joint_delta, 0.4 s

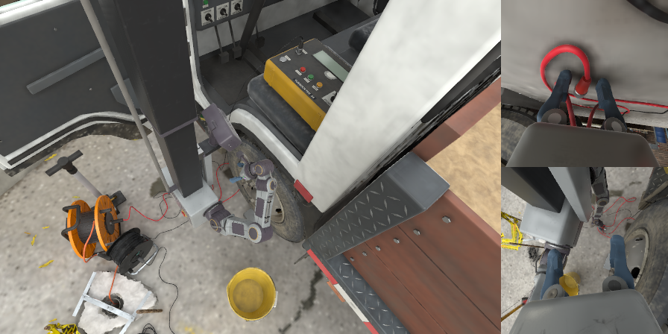R joints 159 49 75 94 -12 -102 141, 185 -135 899, -32 55 -77, 86 50 0, 72. L joints 22 3 20 40 -16 43 -42, 156 149 17, 49 -11 -87, 21 98 0, 37. Torso joints 14. Base. Camera -185 -554 1988, 35 33 -88, 79 -61 9

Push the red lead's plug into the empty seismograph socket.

L512496509488515480505463 B500500500
